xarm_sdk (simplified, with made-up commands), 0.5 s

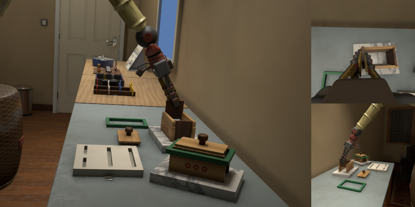R 770 60 148, 48 5 -88, 11 -99 1, 7. Camera 501 -1336 439, 13 97 -21, 99 -12 8
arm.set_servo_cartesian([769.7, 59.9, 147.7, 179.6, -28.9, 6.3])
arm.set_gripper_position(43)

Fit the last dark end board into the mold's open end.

arm.set_servo_cartesian([768.6, 59.2, 106.5, 179.6, -28.9, 6.3])
arm.set_gripper_position(0)
